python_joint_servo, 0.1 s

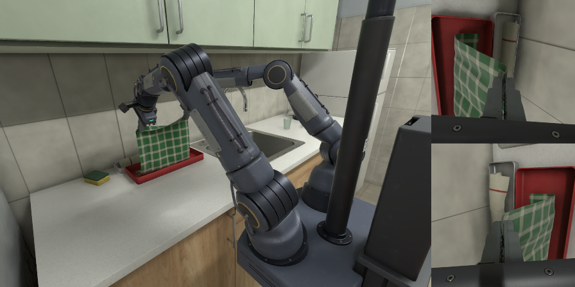R joints -40 53 -18 51 -28 56 -58, 679 32 244, 62 -5 -78, -78 -10 -61, 2. L joints -6 29 -2 72 -28 43 -76, 669 258 241, 62 3 -79, 78 4 62, 2. Torso joints 543. Base. Camera -188 544 480, 73 -58 -36, -63 -77 -4
right.servo_j([-0.706, 0.922, -0.308, 0.892, -0.495, 0.980, -1.009])
right.gripper.move(0.002)
left.servo_j([-0.098, 0.504, -0.040, 1.260, -0.487, 0.752, -1.326])
left.gripper.move(0.002)
torso.move(0.543)
base.move(0.000, 0.000, 0.000)

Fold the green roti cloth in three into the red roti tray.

right.servo_j([-0.704, 0.919, -0.298, 0.912, -0.479, 1.013, -1.008])
right.gripper.move(0.000)
left.servo_j([-0.094, 0.498, -0.037, 1.281, -0.477, 0.789, -1.331])
left.gripper.move(0.001)
